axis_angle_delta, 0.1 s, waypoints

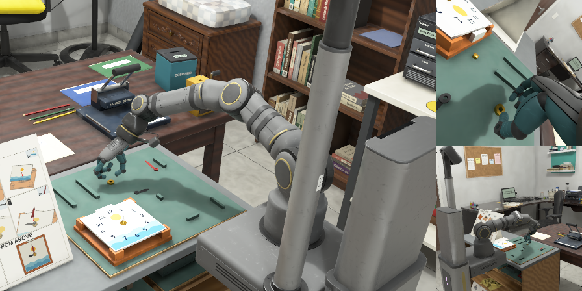R 599 116 26, 0 -1 -100, 18 98 -1, 14, tips 14 21 90, 14 59 91, 5 36 62. Base. Camera -593 960 974, 60 -63 -49, -68 -73 10

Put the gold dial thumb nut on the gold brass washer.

position: 0.0 0.0 0.0; gripper: 1.5; thumb: 0.0 -0.1 0.0; index: 0.1 0.0 0.0; middle: 0.0 0.0 0.0
base: 0.0 0.0 0.0
